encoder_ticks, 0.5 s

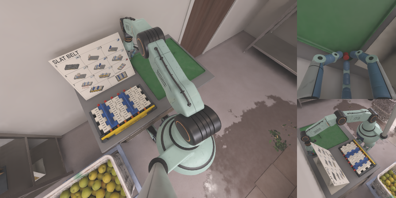R joints 7 64 40 8 68 -101, 667 -57 825, 0 11 -99, -1 99 11, 22, tips 0 -20 146, 17 9 147, -16 9 146. Torso joints 258. Base. Head -34 68. Camera 21 178 1481, 32 -21 -92, -55 -83 0
2128,2777,2508,2140,2817,902,22,0,-20,146,17,9,147,-16,9,146,258,0,0,2048,1665,2818

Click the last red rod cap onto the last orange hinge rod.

2128,2779,2506,2140,2816,901,13,0,-15,146,12,7,147,-12,7,146,258,0,0,2048,1666,2817
